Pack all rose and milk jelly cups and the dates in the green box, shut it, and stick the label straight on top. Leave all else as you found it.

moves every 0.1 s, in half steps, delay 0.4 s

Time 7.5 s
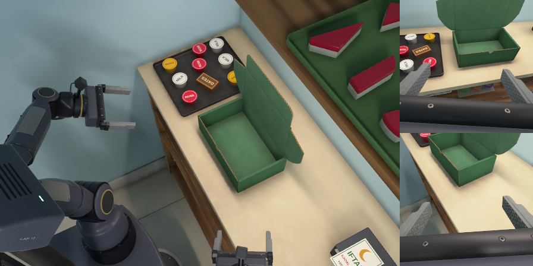C558 R510758335511550586599490494110e450691241 L434742423589541519520502402110e383691338

hold
R500496500 L500496500
R500484500e500484500 L500484500e500484500
R500468500e500466500 L498468499e500466500
R500456500e500458500 L498456499e500458500
R498448499e495460496 L500448500e501460496
R498448499e495460496 L500448500e501460496
R500456500e498458499 L498456499e500460500
R500460500e501458502 L500462500e500458500
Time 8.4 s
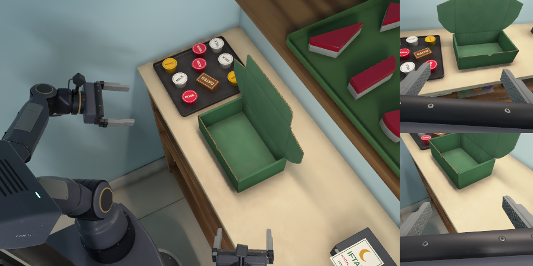C558 R510753335511550586599489494110e450687241 L434737423589541519520502402110e383688338

R500460500e500458500 L500460500e500460500
R498460499e502458501 L500460500e499458502
R498460499e502458501 L500460500e499458502
R500458500e502458501 L500458500e500458500
R500464500e504460501 L498464499e499460502
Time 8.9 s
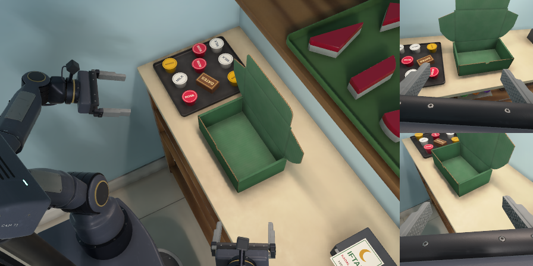C558 R510740335511550586599490494110e449676241 L434725423589541519520502402110e383677338

R500476500e507462504 L498476499e499462504
hold
L500498500
hold
hold
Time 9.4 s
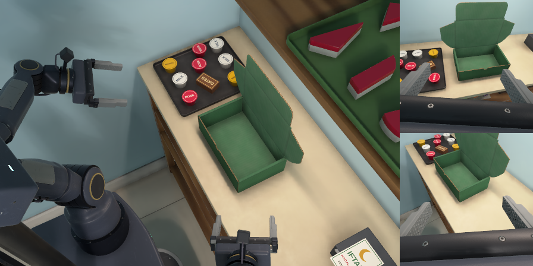C558 R510729335511550586599490494110e449665241 L434714423589541519520502402110e383666338

hold
B500502500
B497510500
B493525501
B489539502
B488547502
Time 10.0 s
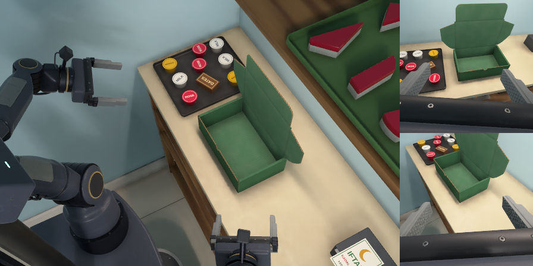C558 R510729335511550586599490494110e450662241 L434714423589541519520502402110e383663338

B488545501
B490536501
B494522501
hold
hold
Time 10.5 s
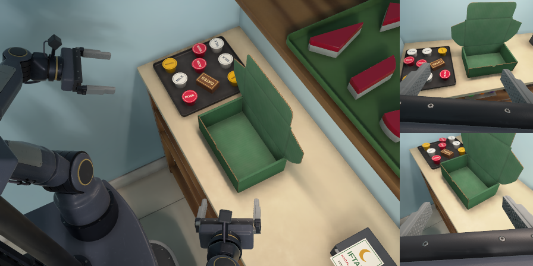C558 R500729347510550586599489494110e440662253 L423714435589541520521502402110e372663350

hold
hold
hold
R498498501
hold
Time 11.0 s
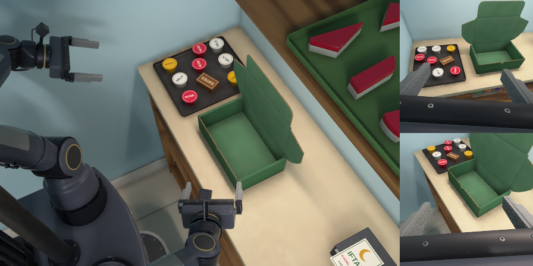C558 R493729355510550586599490494110e433662262 L416714443589541520521502402110e365663357

hold
L516516515498494501464
L535534536495488503500
L550550550492484506500
L558558559490482505500
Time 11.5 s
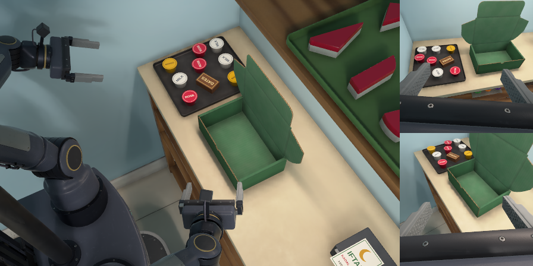C558 R493729355510550586599490494110e433662261 L416714443589541520521502402110e365663358

L563562562490480505500
L563564562491478508500
L563564562491478508500
L563564562491480510500
L563566562490478514500
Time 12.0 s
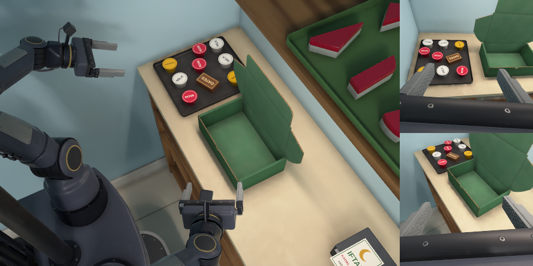C558 R493729355510550586599490494110e433662261 L428726454584546528533496406090e366660369

L560562559490480514500
L554554551490482514500
L541544544492484514500
L535540537492486514500
L534536533492488512500
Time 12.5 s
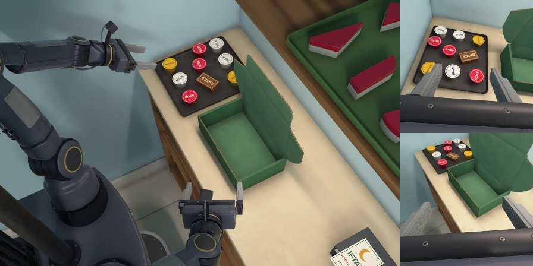C558 R493729355510550586599490494110e433662261 L446744471573557538551492414074e369659396

L531532530492488512500
L529530528490490512500
L527530527490490512500
L526530526492488514500
L526530526492488514500
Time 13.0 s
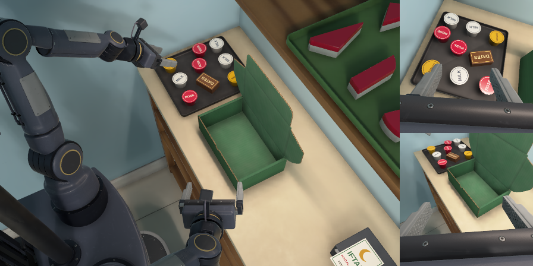C558 R493729355510550586599490494110e433662261 L457756483559569541562492422074e378664417

L527532527490490514500
L527532529490490514500
L527530527490488514500
L528530525490488514500e592534498
L526530524490490514500e591540496
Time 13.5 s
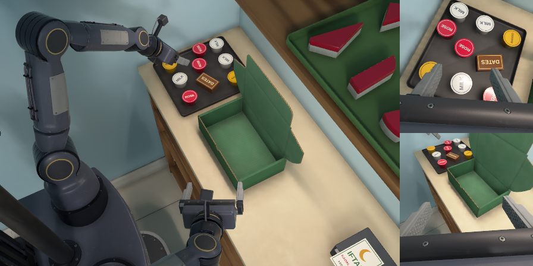C558 R493729355510550586599490494110e433662261 L465765490546580539570494429074e398666421

L526530526490490514500e585548500
L526532526490490514500e580554505
L529534528488490513500e579566507
L523524521491492510500e561556506
L508510509496496505500e527526502
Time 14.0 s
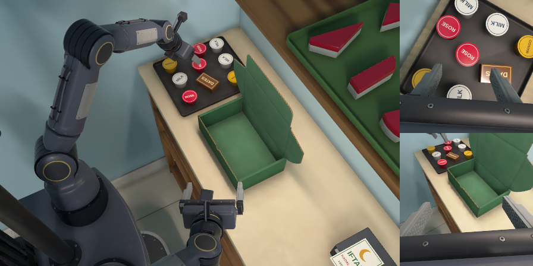C558 R493729355510550586599490494110e433662261 L473774498531589534578497437074e422675422

hold
hold
hold
hold
hold
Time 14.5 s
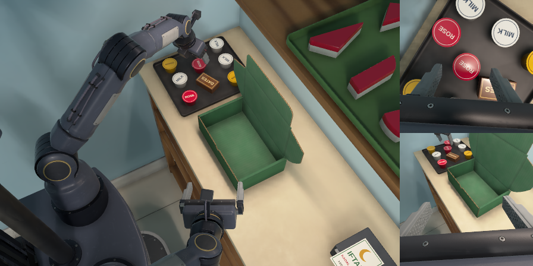C558 R493729355510550586599490494110e433662261 L478780503520593529582500443074e439688423

L499496498
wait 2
L498502499
L501524502
L506548508
L507558511
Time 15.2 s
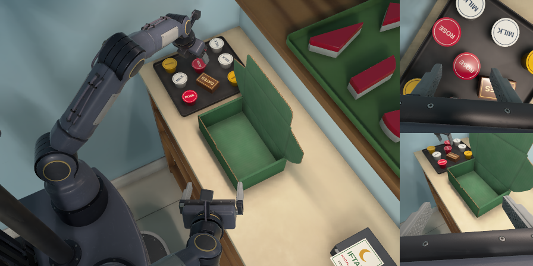C558 R493729355510550586599490494110e433662261 L478780503521593529582500443074e438687422

L506552508
L503530503
hold
hold
L498498499500500500476
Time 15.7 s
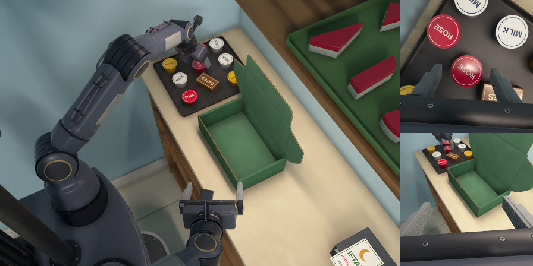C558 R493729355510550586599490494110e433662261 L479788505520594529582500443074e441693426

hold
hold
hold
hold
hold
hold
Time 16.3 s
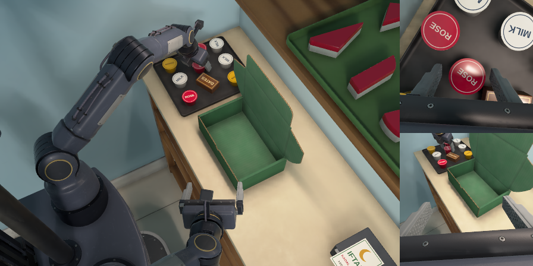C558 R493729355510550586599490494110e433662261 L480793505520593529582500443074e442695427

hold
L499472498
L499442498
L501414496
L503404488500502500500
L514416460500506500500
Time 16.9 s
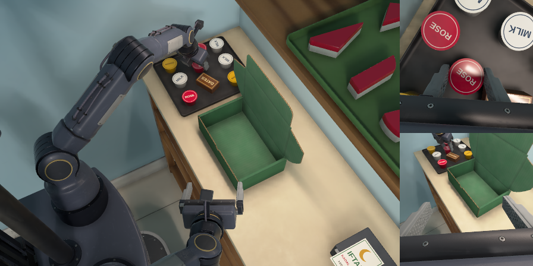C558 R493729355510550586599490494110e433662261 L480793505520593529582500443052e442695427

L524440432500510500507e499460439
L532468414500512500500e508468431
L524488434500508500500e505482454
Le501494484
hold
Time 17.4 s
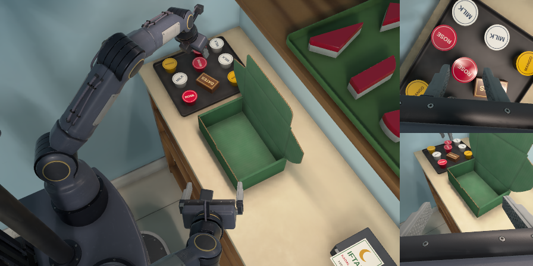C558 R493729355510550586599490494110e433662261 L481772501521593529581500441050e438685420

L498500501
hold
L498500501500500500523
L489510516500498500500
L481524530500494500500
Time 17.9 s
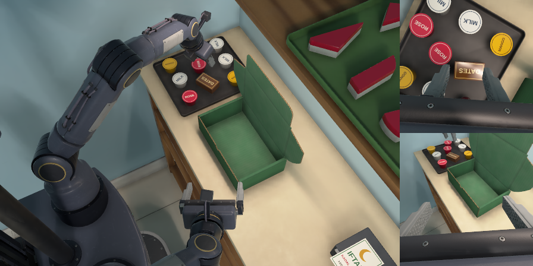C558 R493729355510550586599490494110e433662261 L486768489523593528577500436051e439680410

L472538546500492500500
L467544555500492500500
L469538547501492498500
L478526533501494498500
L487512517
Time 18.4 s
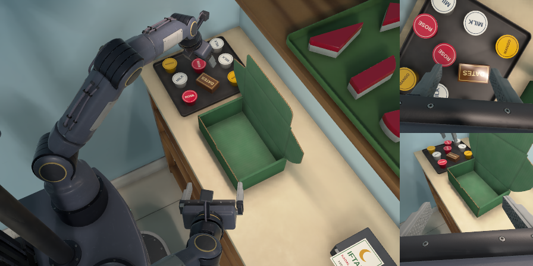C558 R493729355510550586599490494110e433662261 L484771492522593528578500438074e439682413

hold
hold
hold
hold
L501524502
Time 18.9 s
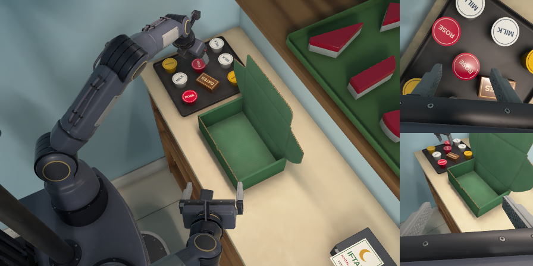C558 R493729355510550586599490494110e433662261 L478780503521593529582499442074e440688422

L504550507
L506560508
L504550507
L501528502
L500506500
hold
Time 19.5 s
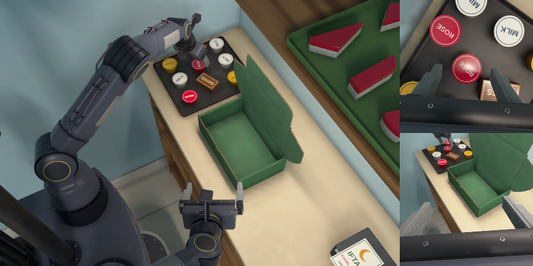C558 R493729355510550586599490494110e433662261 L478785504521593529582499442074e441691424

L498498499500500500477
hold
L498500499
hold
hold
hold
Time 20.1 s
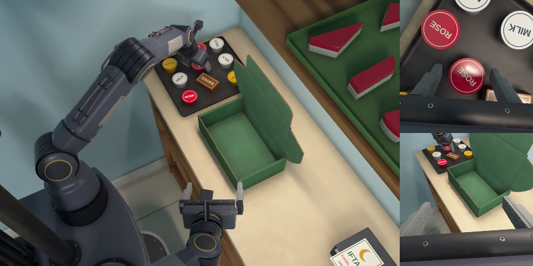C558 R493729355510550586599490494110e433662261 L479793505521593529582500442074e443696426

hold
hold
L499470498500500500497
L499442498
L502416494
L505406485500502500500
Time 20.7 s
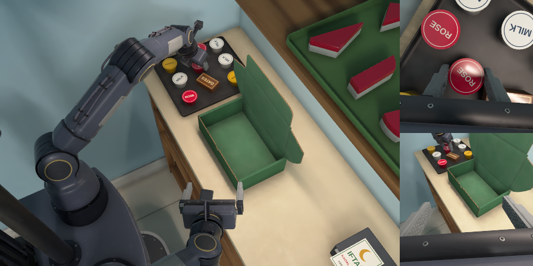C558 R493729355510550586599490494110e433662261 L479793505521593529582500442052e443696426

L514416458502506501500
L525442430502510501500
L535470410500512500500
L537490403500512500500e512478433
L538498401500514500500e515484429
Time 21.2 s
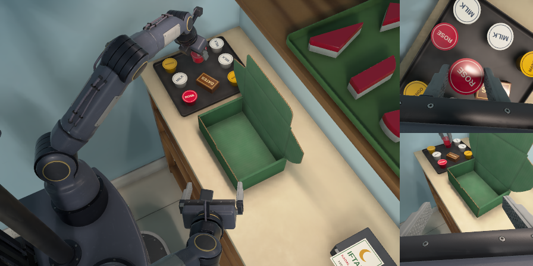C558 R493729355510550586599490494110e433662261 L480774503521593529581500442052e440688421

L538500399500514500500e515490427
L535498402500514500500e513492429
L538498401500514500500e510494430
L537498403499514502500e511500428
L538500399498514501500e509502428
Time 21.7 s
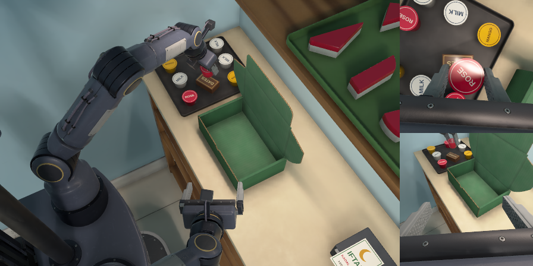C558 R493729355510550586599490494110e433662261 L490769478525593527574500432052e440679404

L536500400498514499500e503502432
L535498402500512500500e505508428
L537498403500512500500e502512430
L538498401500514500500e498510437
L535500404500514500500e498514435
